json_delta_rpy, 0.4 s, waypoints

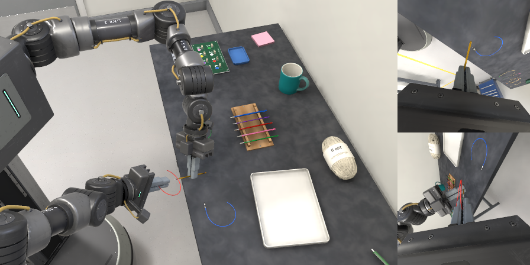R 505 147 164, 35 74 -57, -12 -57 -81, 2. L 545 240 103, 14 -49 -86, 93 -22 28, 2. Camera 857 -299 1081, -29 55 -78, 90 44 -3

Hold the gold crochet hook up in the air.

{"right": {"position": {"x": 0.6, "y": 2.9, "z": -1.6}, "grip": 0.00}, "left": {"position": {"x": 0.0, "y": -0.1, "z": -0.1}, "grip": 0.00}}
